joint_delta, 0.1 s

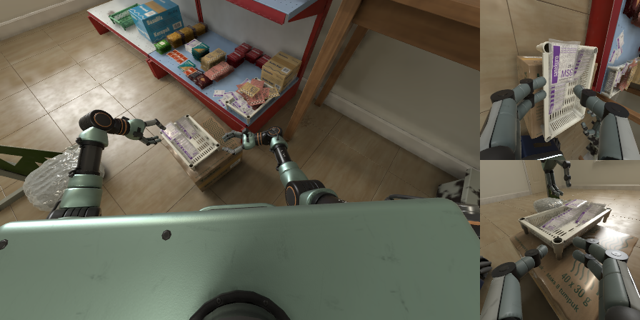R joints 21 -6 53 -109 78 166, 519 44 241, 7 96 -27, 100 -7 -1, 38, tips 0 -28 145, 12 27 146, -12 27 146. L joints 12 34 86 61 -77 128, 559 343 292, 37 -43 -82, 54 -62 57, 42, tips 0 30 146, 12 -29 147, -12 -29 147. Torso joints 164. Camera 114 -2 904, 43 -2 -90, -5 -100 0

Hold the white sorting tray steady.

R503488474496479477486t500510497i500492498m500492498 L500500500500500500501t500500500i500500500m500500500
